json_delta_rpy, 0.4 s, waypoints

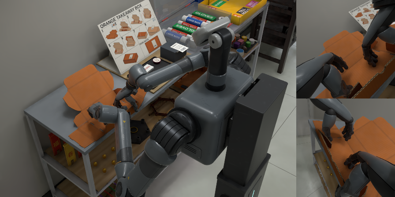R 534 -74 828, -22 -6 -97, 87 43 -23, 72, tips 17 2 124, 28 92 125, 6 90 124, -17 91 121. L 580 56 846, 20 -21 -96, -94 24 -25, 49, tips 16 -14 123, 27 -80 125, 6 -81 125, -16 -80 121. Base. Camera -380 865 2002, 49 -59 -65, -78 -62 -2

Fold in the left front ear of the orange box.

{"right": {"position": {"x": -2.6, "y": -0.2, "z": -17.6}, "rotation": {"roll": -0.4, "pitch": 3.1, "yaw": 0.3}, "grip": 0.87, "thumb": {"thumb_x": -0.5, "thumb_y": 0.6, "thumb_z": 0.1}, "index": {"index_x": 0.0, "index_y": 3.6, "index_z": -0.2}, "middle": {"middle_x": 0.0, "middle_y": 23.2, "middle_z": 0.0}, "ring": {"ring_x": -0.1, "ring_y": 0.2, "ring_z": 0.0}}, "left": {"position": {"x": 7.3, "y": 37.2, "z": -3.3}, "rotation": {"roll": 0.6, "pitch": 0.5, "yaw": -3.9}, "thumb": {"thumb_x": 1.8, "thumb_y": -0.3, "thumb_z": 0.9}, "index": {"index_x": -0.2, "index_y": 0.4, "index_z": -0.2}, "middle": {"middle_x": 0.0, "middle_y": -0.1, "middle_z": 0.4}, "ring": {"ring_x": -0.3, "ring_y": 0.1, "ring_z": 0.0}}}
